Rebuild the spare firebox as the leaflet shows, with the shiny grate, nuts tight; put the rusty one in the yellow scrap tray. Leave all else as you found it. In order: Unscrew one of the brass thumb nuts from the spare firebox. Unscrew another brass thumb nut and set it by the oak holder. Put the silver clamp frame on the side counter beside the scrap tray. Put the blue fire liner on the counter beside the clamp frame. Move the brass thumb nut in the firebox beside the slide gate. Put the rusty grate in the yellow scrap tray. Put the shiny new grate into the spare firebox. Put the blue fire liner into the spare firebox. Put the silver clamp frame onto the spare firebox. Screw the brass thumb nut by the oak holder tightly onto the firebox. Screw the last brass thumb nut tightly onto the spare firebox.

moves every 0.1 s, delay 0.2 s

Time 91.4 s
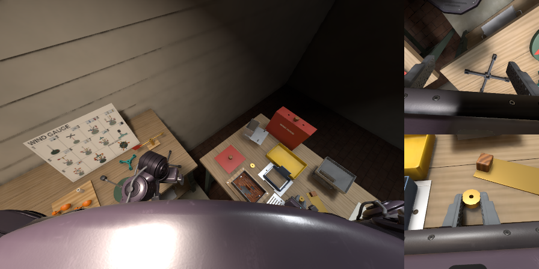C558 R633707279566553554563500422025e611595249 L462654288500600500400500502110e432614204

hold
hold
hold
R498491498499500501500
R495480496498500502500
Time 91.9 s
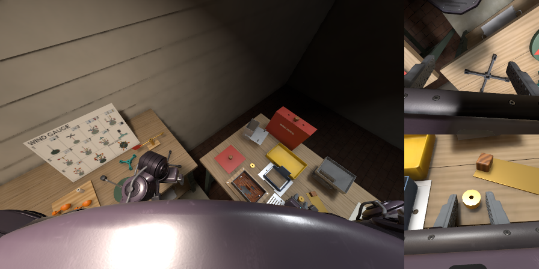C558 R633707279566553554563500422042e612595249 L462654288500600500400500502110e432614204

R488473497496496504500
R479470498493489507500e523465493
R470473503489481510500e525457487
R461478508485474513488e524449485
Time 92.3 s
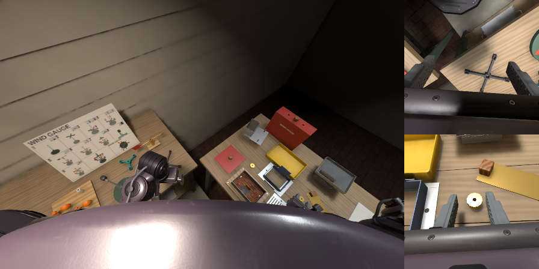C558 R628697278558561554569500427042e619584248 L462654288500600500400500502110e431614204

R455483511482470513500e520447483
R454484510481469511500e514451483
R453484509479468509500
R453485509478468507500
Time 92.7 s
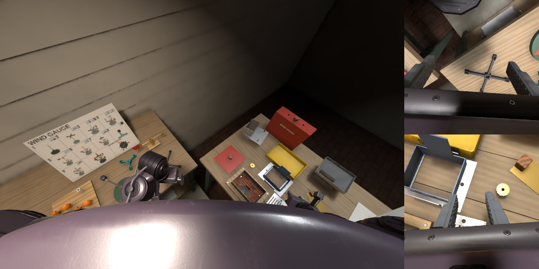C557 R610689283523582553592499462030e628562242 L462654288500600500400500502110e431614204

R453486509478469504500
R453489508478469501500
R452495509481469499500
R451503510484469497500
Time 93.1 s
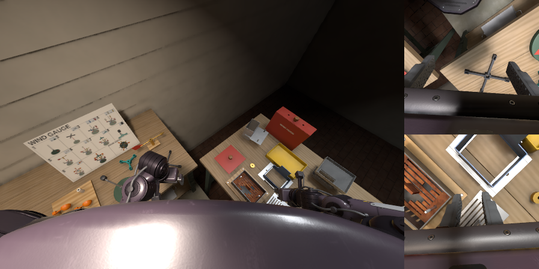C557 R589683287498596528600500508030e629555240 L462654288500600500400500502110e432614204

R453507510487471495500
R457507509489474495500e481530550
R464505507492479495500
R472504506494484496500
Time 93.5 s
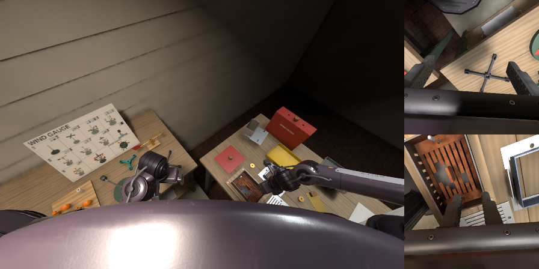C558 R569685291496600506587500550030e623568258 L462654288500600500400500502110e431614204

R483502502496490497500
R493500500
hold
hold
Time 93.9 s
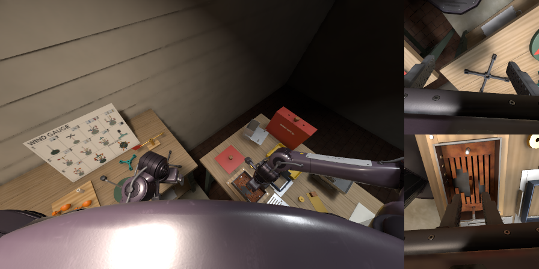C558 R562686293501600500577500563030e618573268 L462654287500600500400500502110e432614203

R500505499
R500513499
R499522499
R499527499
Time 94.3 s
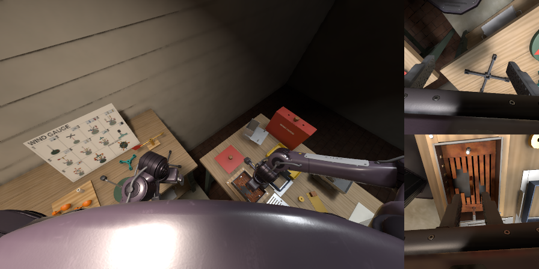C558 R562689293500600500577500563030e617575269 L462654288500600500400500502110e431614204

R499525498
R500519498
R500512499
R499507499
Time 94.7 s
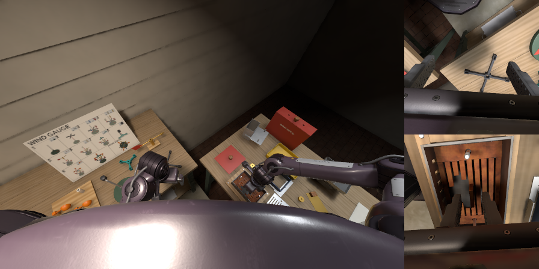C558 R562700293500600499577500563030e614580270 L462654288500600500400500502110e432614203

R499503499
hold
hold
R499499500500500501470
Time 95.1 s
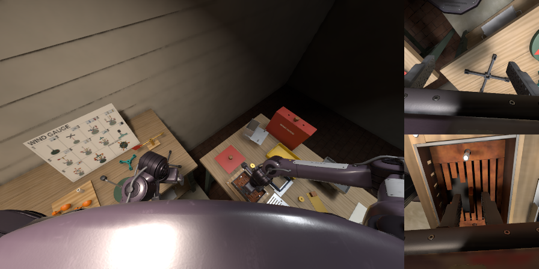C558 R562702293500600500577500563030e613581270 L462654288500600500400500502110e432614203

hold
hold
hold
hold
hold
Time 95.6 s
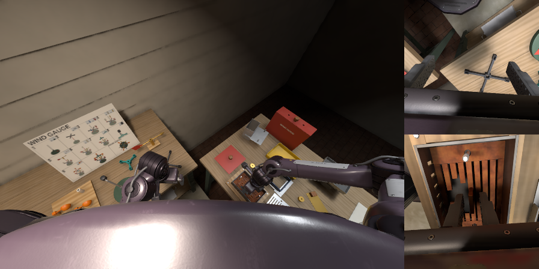C558 R562702293499600499577501563009e613581270 L462654288500600500400500502110e431614204

hold
hold
R499493499
R499485499
R499477500
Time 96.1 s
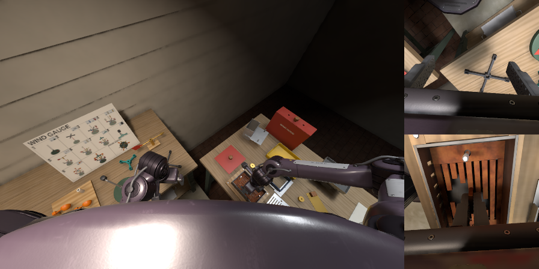C558 R562702293500600499577501563006e613580270 L462654288500600500400500502110e432614204

R499472498
R499469499
R500470500
R507474504
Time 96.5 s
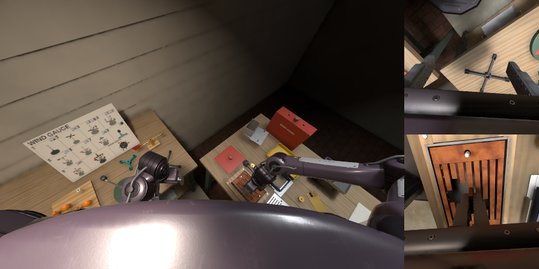C558 R562692293499600499577501563006e617575268 L462654288500600500400500502110e431614203

R516479509
R529485517500501500500
R541491524
R548495528
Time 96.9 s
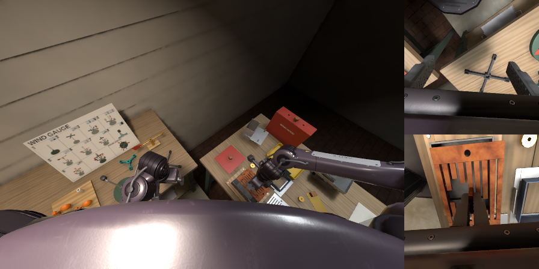C558 R567682296499600499578501563006e621569264 L462654288500600500400500502110e432614203

R549497529
R550498530
R550498530e500494504
R550498530e498496508
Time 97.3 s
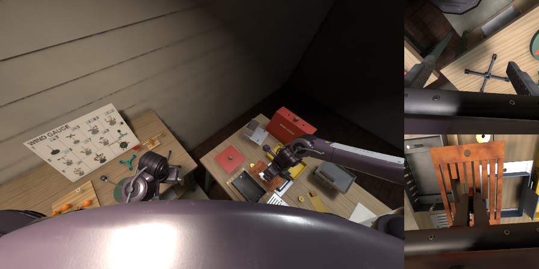C558 R588680309499600499578501563006e623565261 L462654288500600500400500502110e431614203

R548498529e495501513
R544498526
R537497522501501499500
R527497515
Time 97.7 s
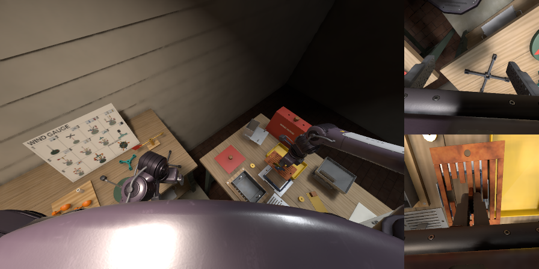C558 R610680322499600499578501563006e621564266 L462654287500600500400500502110e431614203

R516497509
R506498503
hold
hold
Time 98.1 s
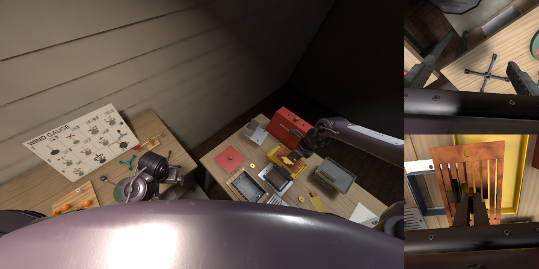C558 R621680328500600500578501562006e619565269 L461654287500600500400500502110e431614203

hold
hold
R504501503
R509506507
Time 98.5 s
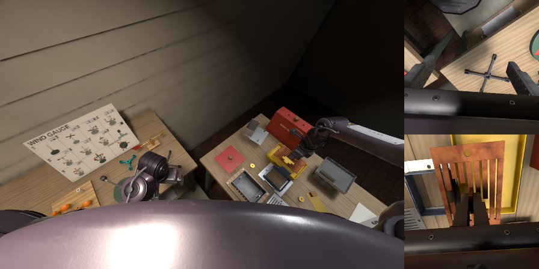C558 R621680328500600500578500562006e620565269 L462654287500600500400500502110e431614203

R514518511
R517530513
R512535509
R505534503
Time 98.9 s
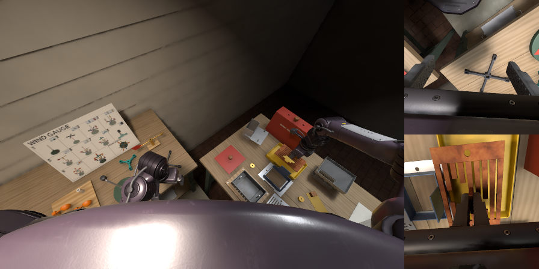C558 R627689333499600499579501562006e613572277 L462654288500600500400500502110e431614203

R500529499
R499522498
R499513498
R499508499500500500524
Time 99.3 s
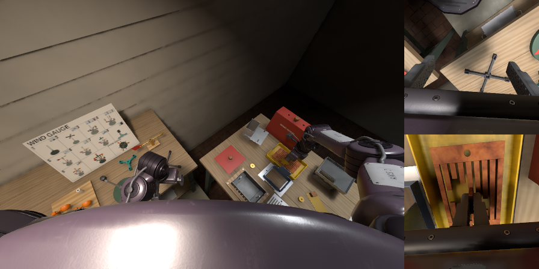C558 R628703334499600499579501562006e600584283 L461654287500600500400500502110e431614203

hold
hold
hold
hold
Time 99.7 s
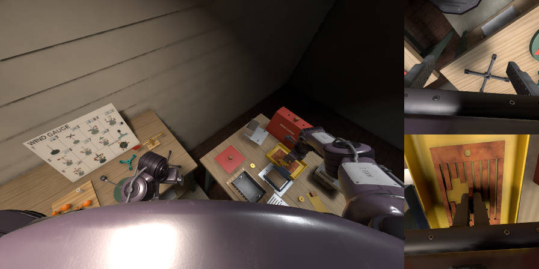C558 R629705334500600500579501562011e595588285 L462654287500600500400500502110e431614203

hold
hold
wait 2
R498498498
R498497498
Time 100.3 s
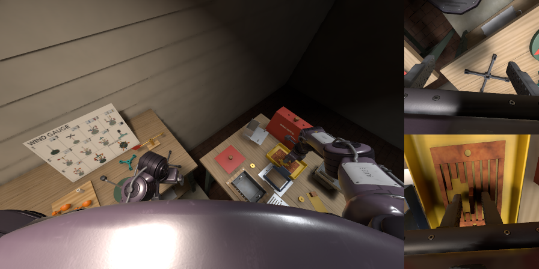C558 R629705334499600499579501562030e595588285 L462654287500600500400500502110e431614203

R498497498
hold
hold
R498492498
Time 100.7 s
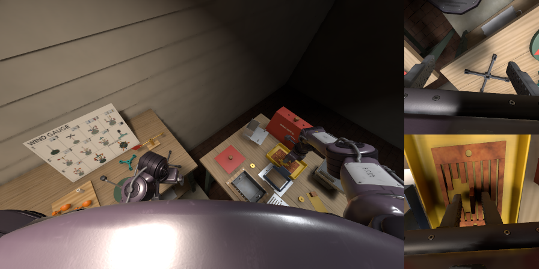C558 R628705334499600499579501562030e596587285 L462654287500600500400500502110e431614203

R498485498
R499475497500502499500
R498468495500505500500
R493467486500511500500
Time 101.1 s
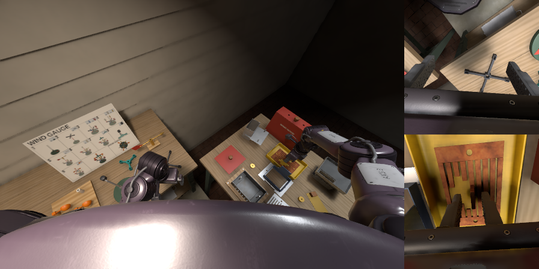C558 R628699333500600499579500561030e605581281 L462654287500600500400500502110e431614203

R486471475500518500500
R480478463500523500500
R475485455500526501500
R473490451500528501500
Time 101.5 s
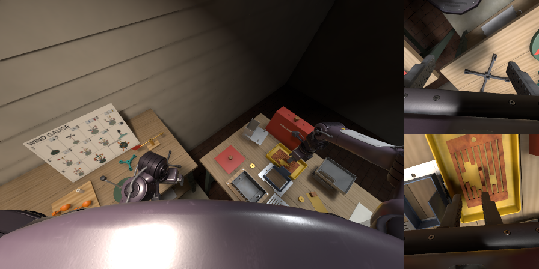C558 R624687324500600500592500539030e619569266 L462654287500600500400500502110e431614203

R472494450500529500500
R472496449500529500500
R472497449500529501500
R473498449500529501500
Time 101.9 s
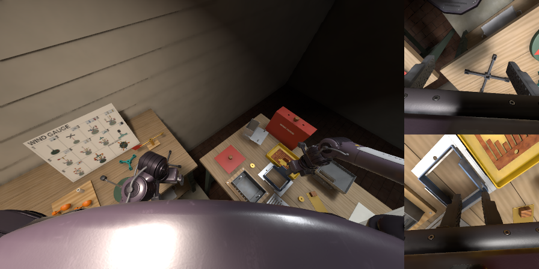C558 R613684302500600500600500497030e626562251 L462654288500600500400500502110e431614204

R473499448500529500500
R473502449500528500500
R474505451500528500500
R479512459500525501500
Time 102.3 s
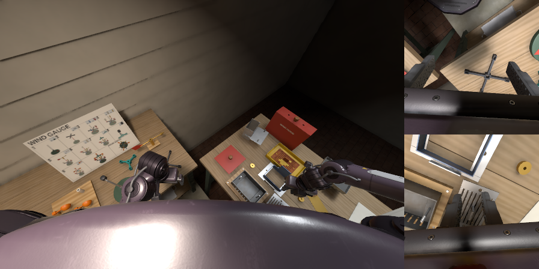C558 R601684280500600500589500455030e629556242 L462654288500600500400500502110e431614204

R484517469500521501500
R490517481500514500500
R496513492500508500500
R498507498500504500500
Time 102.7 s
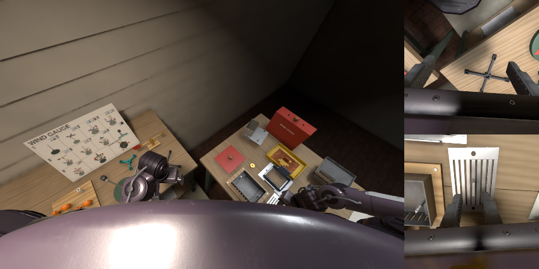C557 R594691267500600500570500429030e629558241 L462654288500600500400500502110e432614204

hold
hold
hold
hold
hold
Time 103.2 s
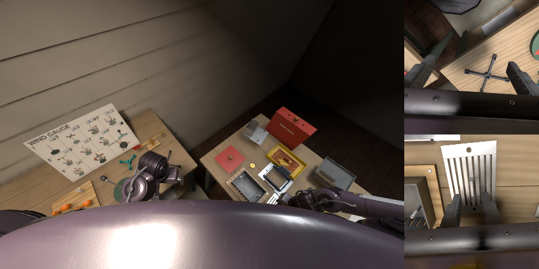C558 R594693266500600500568500426030e628559241 L462654288500600500400500502110e432614204

R500500501
hold
R500500500
hold
hold
